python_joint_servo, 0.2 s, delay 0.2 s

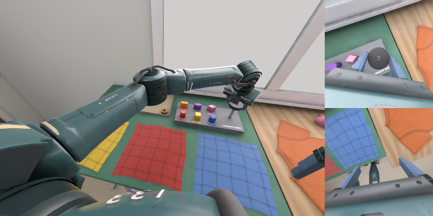R joints 106 69 -89 131 -75 98 -117, 328 -257 965, 0 0 -100, 0 -100 0, 110. L joints 87 -5 -85 52 -114 67 36, 635 -98 901, 47 -19 -86, -40 -92 -1, 59. Torso joints 314. Base. Head 24 41. Camera 106 34 1250, 69 31 -66, 41 -91 0
right.servo_j([1.850, 1.203, -1.556, 2.278, -1.314, 1.713, -2.048])
right.gripper.move(0.110)
left.servo_j([1.513, -0.091, -1.488, 0.901, -1.985, 1.174, 0.636])
left.gripper.move(0.059)
torso.move(0.314)
base.move(0.000, 0.000, 0.000)
head.move(0.421, 0.720)

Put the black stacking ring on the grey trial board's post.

left.servo_j([1.505, -0.094, -1.494, 0.903, -1.991, 1.168, 0.644])
left.gripper.move(0.049)
